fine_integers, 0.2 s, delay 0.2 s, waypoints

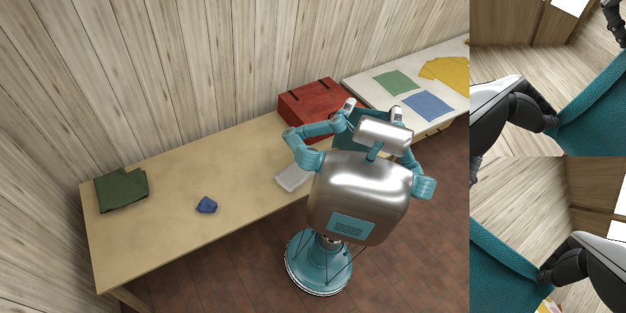R 493 -102 1229, 80 5 -60, 60 2 80, 0, tips 13 36 126, 17 52 126, 5 52 126. L 498 96 1226, 79 -14 -60, -59 12 -80, 0, tips 14 -35 125, 18 -49 125, 4 -49 127. Base. Camera -821 256 2299, 57 24 -78, 34 -94 -4
49277,-10193,122856,16391,17176,8647,45,1348,3634,12567,1689,5191,12573,490,5168,12610,49782,9642,122570,-15148,18406,-9034,0,1376,-3470,12517,1797,-4907,12500,440,-4929,12687,0,0,0

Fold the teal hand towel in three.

49927,-10300,127657,15403,16780,9620,0,1711,6168,11597,1931,3604,11988,501,4410,12218,49969,9499,127328,-14969,17084,-9636,0,1665,-5753,11751,1929,-3662,12007,489,-4032,12190,2,4,0
